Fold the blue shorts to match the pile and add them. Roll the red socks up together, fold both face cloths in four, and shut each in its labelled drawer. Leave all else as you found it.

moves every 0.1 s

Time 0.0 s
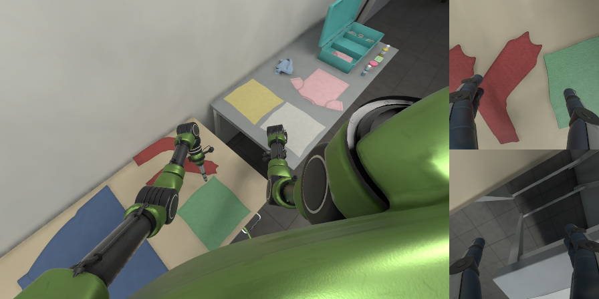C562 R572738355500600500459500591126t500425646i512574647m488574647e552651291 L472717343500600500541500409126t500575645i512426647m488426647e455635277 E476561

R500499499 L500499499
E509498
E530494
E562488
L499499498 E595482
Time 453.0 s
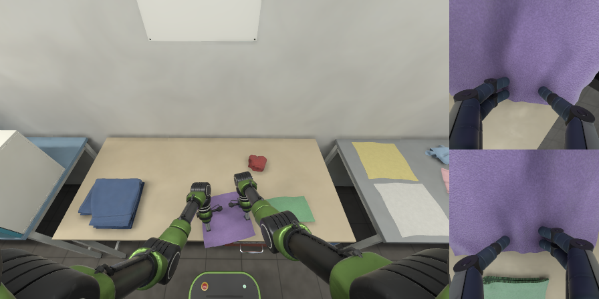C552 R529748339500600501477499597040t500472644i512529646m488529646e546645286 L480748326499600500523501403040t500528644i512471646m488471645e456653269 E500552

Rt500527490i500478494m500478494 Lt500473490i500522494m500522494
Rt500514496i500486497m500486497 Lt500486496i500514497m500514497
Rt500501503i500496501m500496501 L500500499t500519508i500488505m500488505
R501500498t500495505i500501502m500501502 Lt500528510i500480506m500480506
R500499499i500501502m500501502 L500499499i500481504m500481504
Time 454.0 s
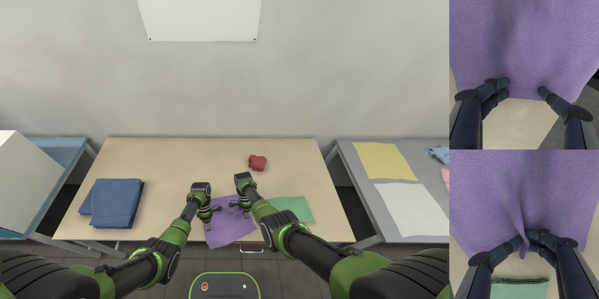C552 R529749340500600501477499597003t500490642i512510644m488511644e545645287 L480748326499600501523501403045t500531645i512468647m488468646e456653269 E500552

Rt500498501i500501501m500501501 Lt500507501m500496501
Rt500498501 Li500497501m500497501
Rt500497502i500502501m500502501 Lt500506501i500498501m500498501
Lt500505501i500499501m500499501
Ri500503501m500502501
Rt500497501i500502501 Li500500501m500500501
Rm500502501
Ri500502501 Lt500504500i500501500
Rt500503499i500498500m500498500 L500500497t500508500i500496500m500495500
Rt500513494i500490496m500490496 L500494497
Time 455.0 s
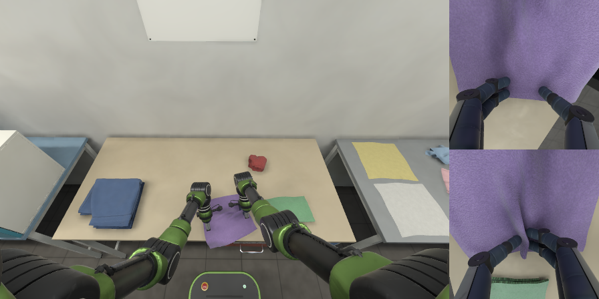C552 R529748340500600501477499597006t500488644i512511645m488511645e545645287 L480748326499600501523501403048t500534646i512469647m488469647e456653269 E500552

Rt500522488i500483492m500483492 L501491495t500507500i500495499m500495499
Rt500523487i500481491m500481491 L504492490t500503500m500496499
Ri500483492m500483492 L505497488t500497499i500504499m500504499
L505503490t500486497i500512498m500512498
L502507494t500495500i500502500m500502500
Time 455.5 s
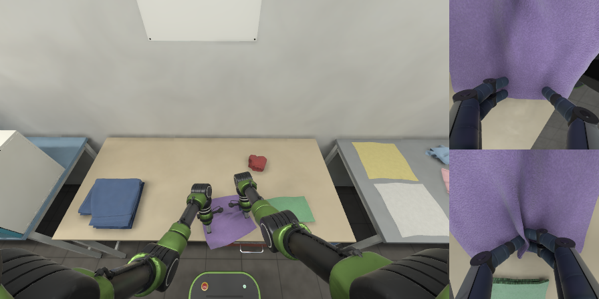C552 R529749339500600501477499597000t500493642i512508644m488508644e545645287 L481746323499600500523501403049t500535645i512469646m488469646e455654265 E500552

L501506497t500490499i500506499m500506499
Rm500483492 Lt500503501i500495501m500495501
hold
Lt500505501m500496501
hold
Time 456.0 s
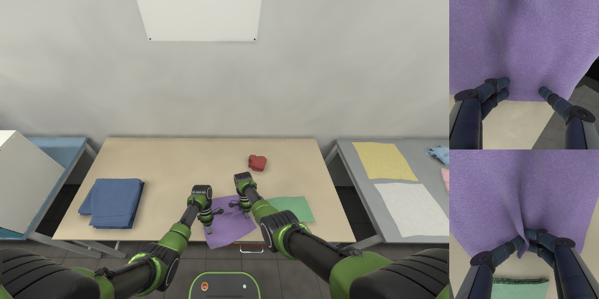C552 R529749339500600501477499597000t500493642i512508644m488508644e545645287 L482748323499600500523501403047t500532645i512469646m488468646e455654265 E500552

Ri500483492 Li500498500m500498500
Lt500502500i500498500
Lt500501500
L500501500
Li500499501
L500502499t500500501
hold
Lm500499501
L500502499t500499500i500501500m500500501
Lt500488497i500509498m500508499
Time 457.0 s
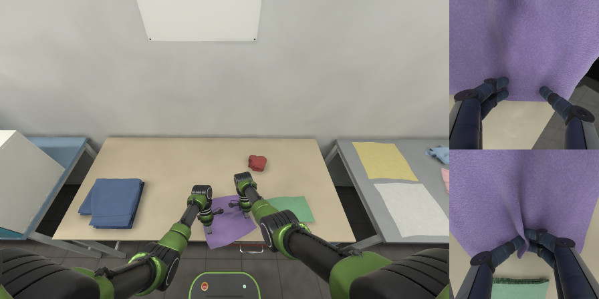C552 R529749340500600501477499597000t500493642i512508644m488508644e545645287 L482748323499600500523501403049t500534646i512467647m488468647e455654266 E500552

Lt500476493i500518496m500518496
Lt500470488i500524493m500524493
Lt500476490i500521494m500521494
L500501499t500489497i500513497m500513497
Lt500499503i500504501m500504501
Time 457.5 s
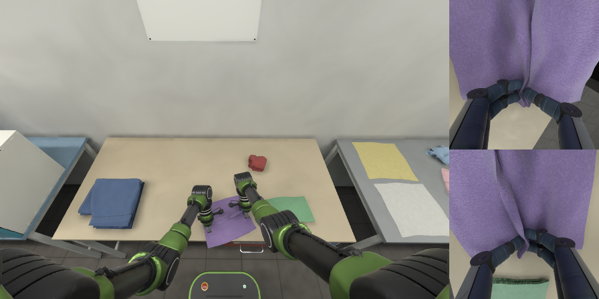C552 R529749339500600501477499597000t500493642i512507644m488508644e545645287 L482749323499600500523501403001t500507637i512489642m488488642e455654266 E500552

L500501499t500503504i500501502m500500502
Lt500504504i500500502
L500502499t500505503i500499501m500499501
Lt500505503i500498501m500498501
Lm500498502
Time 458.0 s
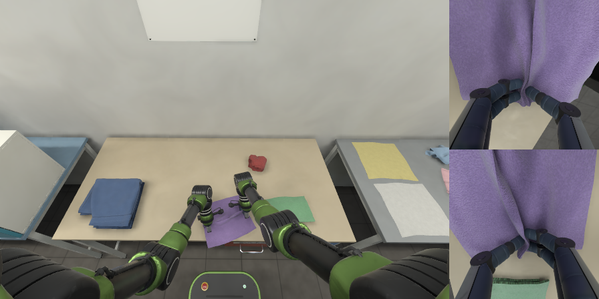C552 R529749340500600501477499597000t500493642i512507644m488508644e545645287 L482749323499600501523501403005t500511642i512489644m488488644e455654266 E500552

Lt500503502i500497502m500497502
Lt500505502i500495502m500495502
Lt500508502i500492502m500493502
L499501499t500509502i500492502m500492502
Lt500508502i500491502m500492502
Lt500507502i500492502m500493502
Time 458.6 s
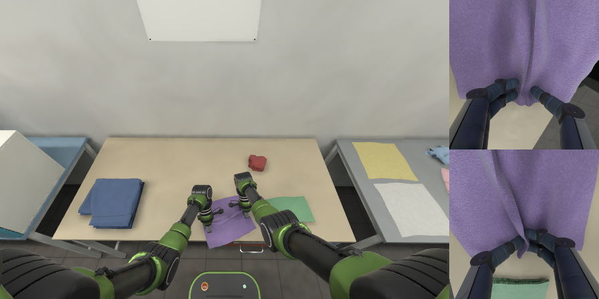C552 R529749340500600501477499597000t500493642i512507644m488508644e545645287 L482748323500600501523501403018t500519644i512483646m488483646e455654266 E500552

Lt500500501i500499501m500500501
L500503498t500489496i500509498m500509498
L500503498t500478490i500518494m500517494
L500502498t500475488i500520492m500520492
Lt500481490i500517493m500517493
